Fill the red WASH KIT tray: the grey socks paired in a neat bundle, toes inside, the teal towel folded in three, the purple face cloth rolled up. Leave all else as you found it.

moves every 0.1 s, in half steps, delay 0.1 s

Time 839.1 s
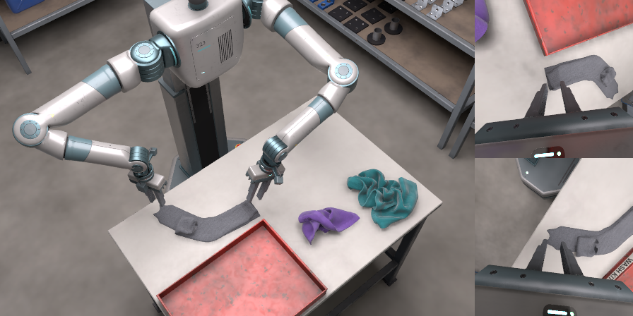C555 R404909486506600497589493455034e325801492 L493907487470594485415466459033e573818553

R502582502500502500500
R502570502
R499558504
R499540504
R499524504
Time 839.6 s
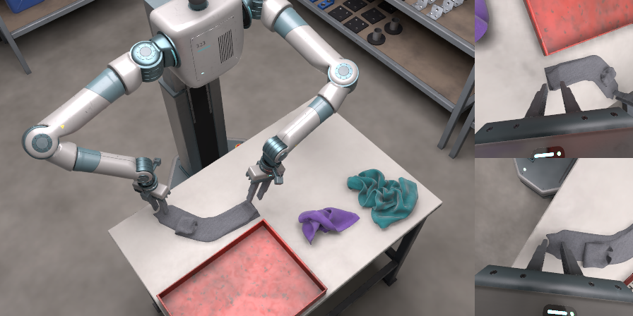C555 R404923486506600497589493454034e332805484 L493907487470594485415466459033e573818553

hold
R502508500498502500490
R502508500498500500490
R502506500498500500490
R500506500498500500490
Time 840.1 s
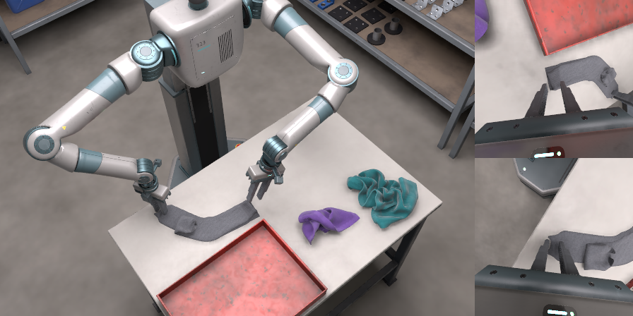C555 R404923486506600497589493454019e333805484 L493907487469594485415466459033e573818553

R500506500500500500490
R500506502500500500493
hold
R498506502500500500495
hold
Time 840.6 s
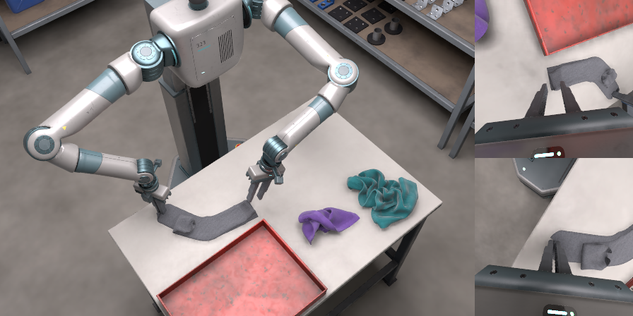C555 R405923486506600497589493454003e333805484 L493907487469594485415466459033e573818553

hold
R498502502500500502500 L507494504500500498500
R502476498502500509500 L538474504498494489500e512460501
R509444496507500516500 L576450508499488477500e525432507
R520418492511500523500 L607430508496482469500e530410511
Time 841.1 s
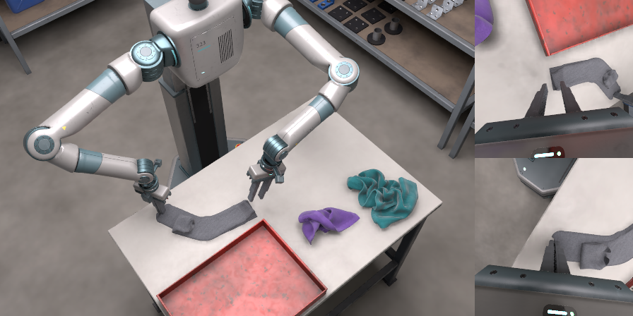C555 R405921485504600498589496454003e333805483 L497905487474595484415470458033e574814553

R529408490513500525500 L620420513497478465500e532402515
R542414484513500525500 L624418512496478462500
R554426477513500525500 L626420513496478462503
R566442469513500525500 L627424511497480465500
R575456463515500526500 L630430511498482469500
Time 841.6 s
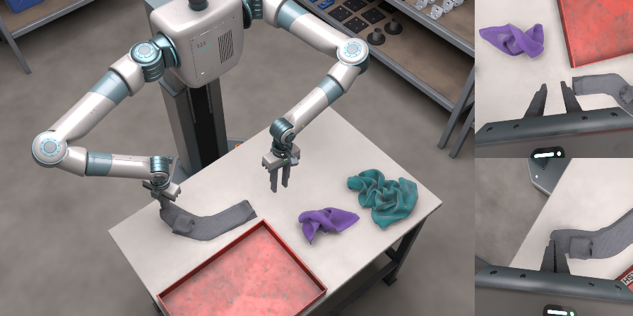C555 R413906481487599507588514454002e345803473 L521890489500598480417489446036e581795557

R584472459513500525500 L634438512499484475500e531438537
R588488460513500525500e645512423 L638448515500488480500e539448547
R588506460513500525500e651520432 L639458517e543460556
R584522463513500525500e649530444 L641468518502496492500
R575536465511500523500e645530455 L643474518
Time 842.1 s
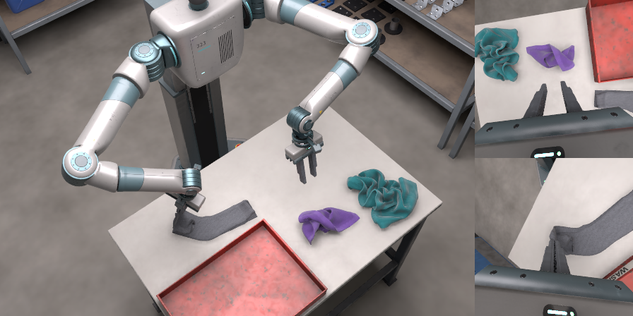C555 R429904472470594516583534456002e372805459 L548880491514597480420499440036e589785567

R566546469511500523500 L645478519502498500500
R554554475510500521500 L647480519
R543556481510500521514 L647480519502500500500
R529540488 L647482519502500500500
R518518492502498509531 L647482519504500501500e529504555
